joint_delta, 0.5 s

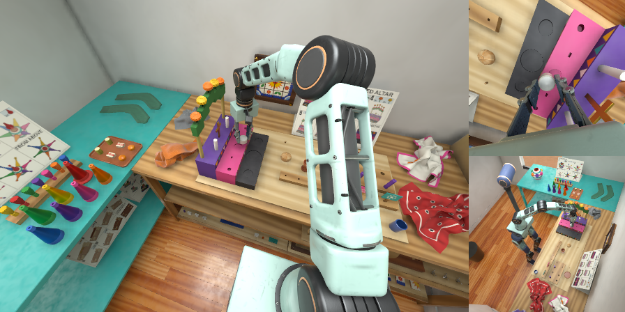R joints -16 50 22 76 -21 57 1, 551 294 158, 0 -1 -100, -67 75 -1, 39. Torso joints 442. Base. Camera -8 158 751, 59 19 -79, 30 -95 0

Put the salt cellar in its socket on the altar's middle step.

R477523495503497472521495 B500500500
